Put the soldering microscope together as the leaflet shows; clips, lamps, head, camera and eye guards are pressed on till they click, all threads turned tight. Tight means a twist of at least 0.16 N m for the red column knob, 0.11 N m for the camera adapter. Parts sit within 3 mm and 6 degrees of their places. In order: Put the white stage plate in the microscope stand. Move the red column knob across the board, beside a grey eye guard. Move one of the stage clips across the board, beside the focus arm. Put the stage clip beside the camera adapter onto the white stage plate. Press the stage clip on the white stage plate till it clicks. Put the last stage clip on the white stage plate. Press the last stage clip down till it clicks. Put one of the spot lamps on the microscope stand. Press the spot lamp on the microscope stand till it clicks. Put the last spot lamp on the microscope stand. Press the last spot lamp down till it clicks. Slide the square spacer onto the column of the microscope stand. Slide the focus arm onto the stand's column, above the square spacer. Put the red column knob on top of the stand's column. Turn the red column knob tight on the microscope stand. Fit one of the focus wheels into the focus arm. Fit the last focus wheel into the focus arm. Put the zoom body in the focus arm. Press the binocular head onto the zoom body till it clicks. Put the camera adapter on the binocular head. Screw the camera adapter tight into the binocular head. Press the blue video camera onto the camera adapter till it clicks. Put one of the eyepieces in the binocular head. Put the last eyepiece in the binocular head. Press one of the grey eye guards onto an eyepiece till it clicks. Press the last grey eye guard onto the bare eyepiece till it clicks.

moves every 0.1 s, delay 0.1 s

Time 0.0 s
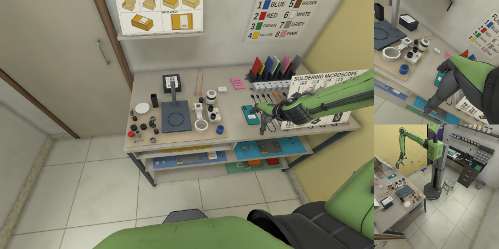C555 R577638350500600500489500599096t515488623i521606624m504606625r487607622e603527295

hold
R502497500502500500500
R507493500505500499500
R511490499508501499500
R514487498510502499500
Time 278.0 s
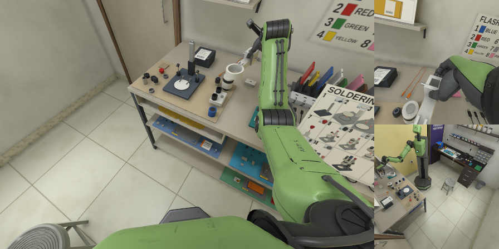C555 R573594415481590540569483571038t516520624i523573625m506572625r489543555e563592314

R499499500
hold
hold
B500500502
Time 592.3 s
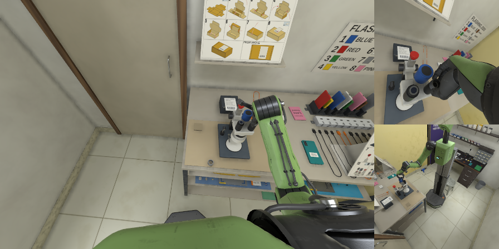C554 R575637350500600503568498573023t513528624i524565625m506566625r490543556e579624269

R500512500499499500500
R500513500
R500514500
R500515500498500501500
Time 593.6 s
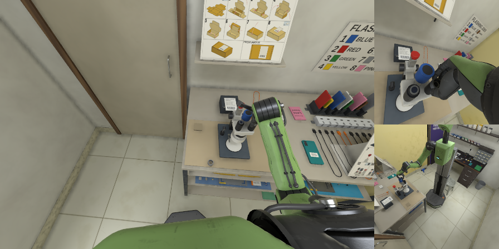C555 R575638350500600504567497574023t515527624i525564625m506566625r490543556e579625268

hold
R500501501
hold
hold
hold
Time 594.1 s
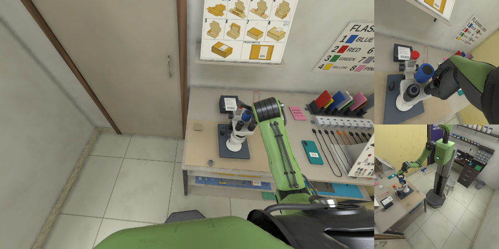C555 R575638350500600504567497574023t515527624i525564625m506566625r490543556e579625267

R500500500500500500500
hold
hold
hold
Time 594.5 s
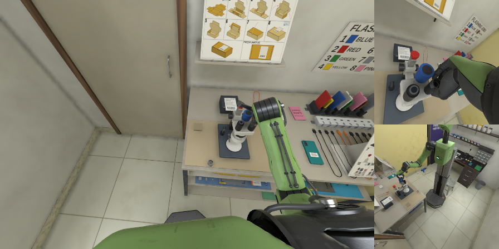C555 R575638350500600503567497574023t515527624i525564625m506566625r490543556e579624267

Rt503525491m499487494
Rt501513497i499494499m500493498
Rt500499500i500501500m501500500
Rt500498500i500502500m501502500
Rt500498500i500503500m500503500
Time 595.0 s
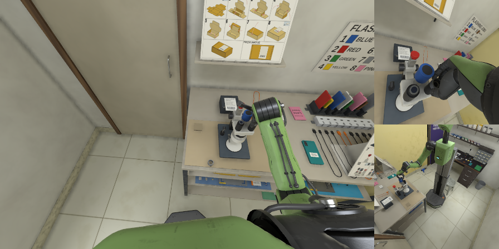C555 R575638350500600504567497574025t515526624i525565626m506566625r490543556e579624267

Rt500497500i500504500m500504500
Rt500495500i500506500m500506500r500499503
Ri499505500r500499505
Rm500502500r500499505
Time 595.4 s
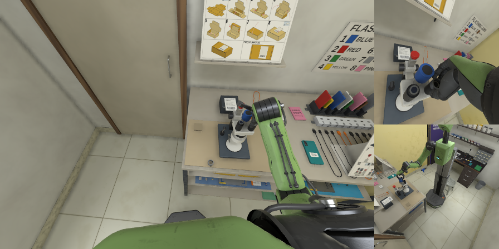C555 R575638350500600503567497574035t515522624i525571625m507572625r490542557e579624267

Rt500499500r500499505
Rr500499505
Rr500499504
hold
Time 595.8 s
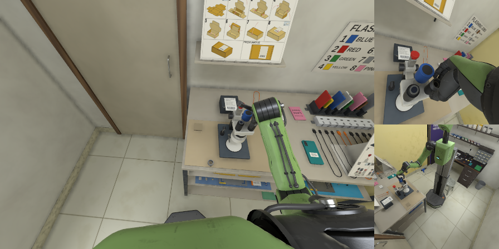C555 R575638350500600503567497574038t515520624i524573625m507573625r490541564e579624267

Rr500499501
hold
Ri500501500m500501500
R499499500499500500500t500499500i500503500m500502500
R499497500498501501500
R497487499498502500500
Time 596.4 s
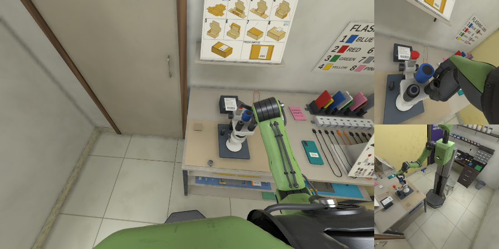C555 R575638350500600503567498574039t515520624i524574625m507574625r490540566e579624267

R494475497
R487474494499496499500
R477482490499489499500
R472491486499484498500
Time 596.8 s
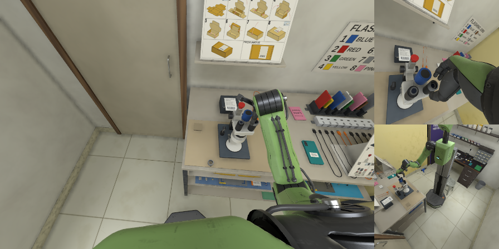C555 R571629348500600501565499576041t514519624i524576625m507575625r490540566e576624272

R471496485500482498500i500499500
R472500485500482498500
R473502486500482498500
R473511490499482498500
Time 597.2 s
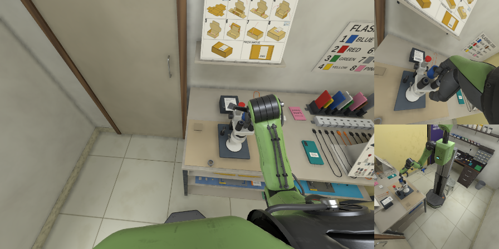C555 R561627342503600501546497589041t514519624i524575625m507575625r490540566e571628269

R474524494499483499500
R476537497498485500500
R478544498498487501500
R480547497498489502500
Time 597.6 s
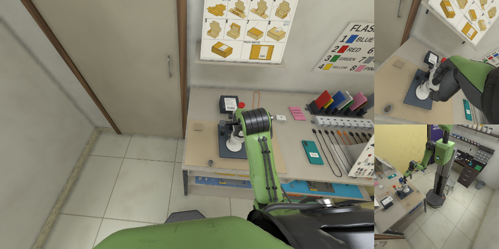C555 R549639339505600500519499598041t514519624i524575625m507575625r490540566e560634257

R481548494499490502500
R481548490499491502500
R481547487499491502500
R481545484500492502500
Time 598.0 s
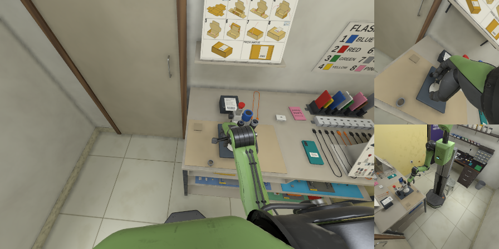C555 R541660336503600498504502600041t514519624i524575625m507575625r490540566e553637243

R482544482500493502500
R485545484500494501500
R488546487500495501500
R492543491
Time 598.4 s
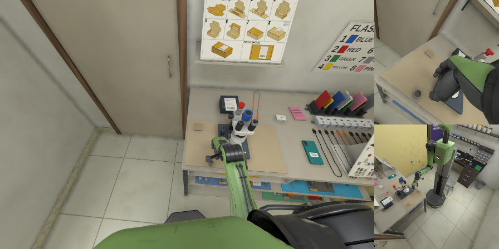C555 R534677330501600498495502600041t514519624i524575625m507575625r490540566e548637235

R496538495
R499530498500499500500
R499523499
R499513500
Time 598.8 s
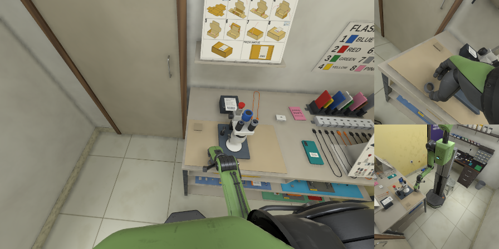C555 R532695327501600498492502600041t514519624i524575625m507575625r490540566e546637232

R500505500
hold
hold
R500501500
R500505501501501501500
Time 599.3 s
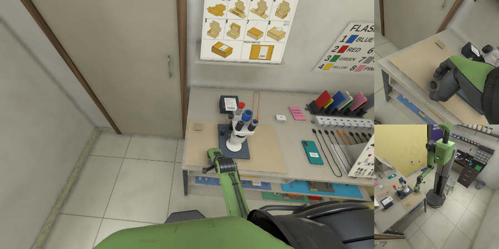C555 R532697327501600498492502600041t514519624i524575625m507575625r490540566e546637232

R500509502502501501500
R500509501
R500506501501500500500
R500503501
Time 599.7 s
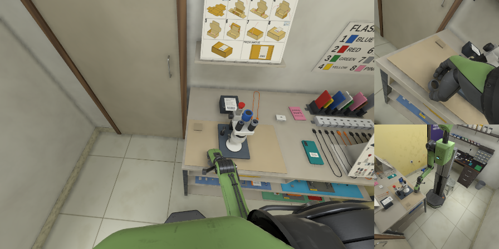C555 R532701327500600499493501600041t514519624i524575625m507575625r490540566e546637232

R499501500
hold
hold
Rt501504500i500495500m499495500
hold
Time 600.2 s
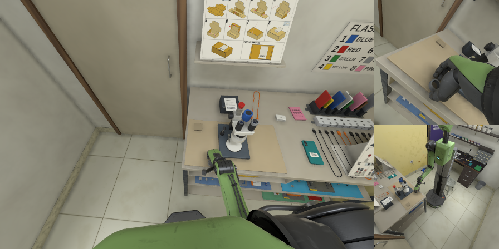C555 R532701327500600500493500600041t515519624i524575625m507575625r490540566e545637233

Rt500504500i500495500m500495500
Rt500504500i500495500m500495500
Ri500495500m500495500
Rt500503500i500494500m500495500
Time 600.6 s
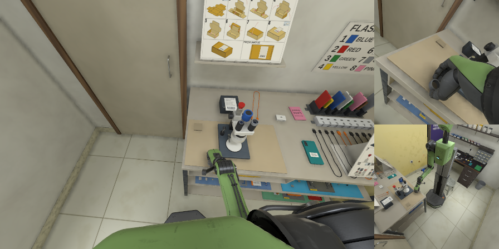C555 R532701327500600500493500600030t515524624i524568626m506568626r490540566e545637233

Rt500499500i500494500m500494500
Rt500504499i499497499m500497499
Rt501516496i499494498m500494497r500501498
Rt503528492i498490496m500491495r500500497
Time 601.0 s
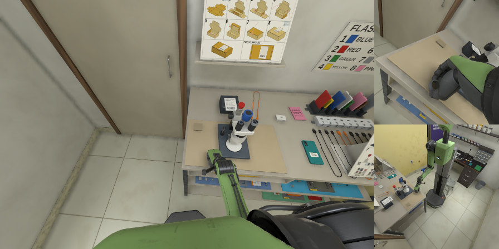C555 R532701327500600500493500600027t515522624i524564626m506564626r490540566e545637233

Rt503529491i498488496m499489495
Rt503528491i498486496m499487495r500500497
Ri498485495m499486494r500500497
hold
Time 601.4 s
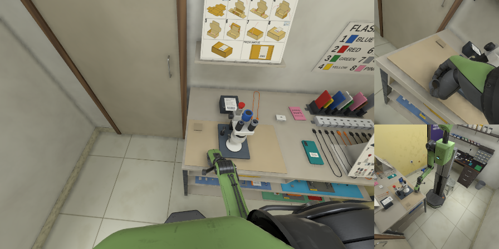C555 R532701327500600500493500600023t515527624i524565625m505565625r490540562e545637233

Rr500500497
hold
hold
R500495502t502527490m500487495r500501498
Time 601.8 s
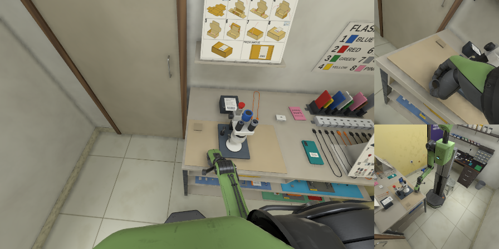C555 R532701327500600500493500600023t515526624i524564625m505564625r490540559e545637233

R499489505
R498483510
R497479514r500501499
R496476522
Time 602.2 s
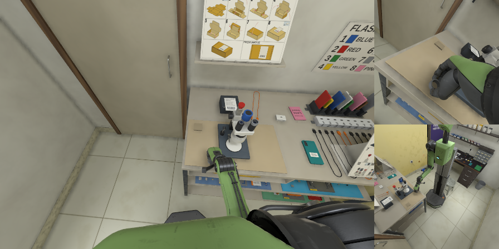C555 R531696330500600500493500600023t515527624i524564625m506565625r490541557e545637235

R495473529
R494471534500499500500r500501499
R493470536
R493470533
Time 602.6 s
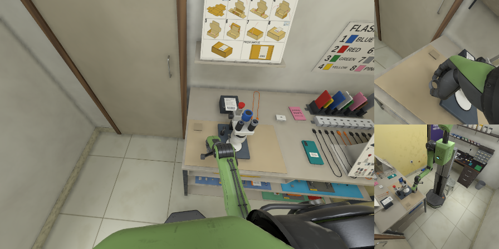C555 R529684343500600500492500600023t515527624i524564625m506565625r490543556e543637249

R494472528500499500500
R496477521
R497483515
R498490508
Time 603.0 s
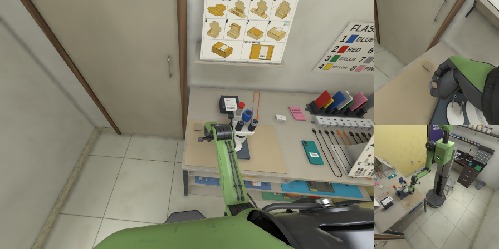C555 R527673354500600500491500600023t515527624i524564625m506565625r490543556e541636259

hold
R500500500
hold
hold
hold
